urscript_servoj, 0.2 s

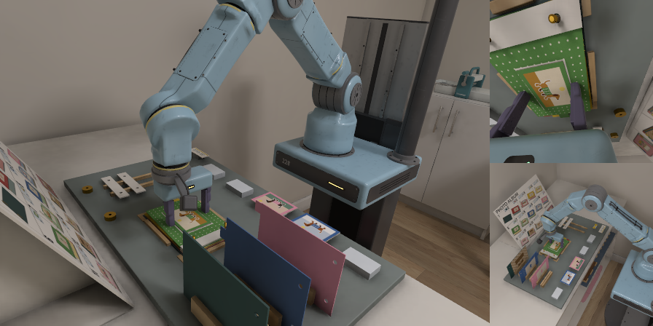R joints -8 50 -2 88 -11 49 83, 635 72 40, 0 0 -100, 100 0 0, 68. Torso joints 504. Base. Camera 902 558 410, -61 -67 -41, -76 65 6
servoj([-0.1428, 0.8708, -0.0299, 1.5390, -0.1928, 0.8587, 1.4467])
rq_move(13)
set_torso([0.504])
set_base([0.000, 0.000, 0.0000])

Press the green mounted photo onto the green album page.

servoj([-0.1417, 0.8681, -0.0299, 1.5331, -0.1958, 0.8684, 1.4429])
rq_move(0)
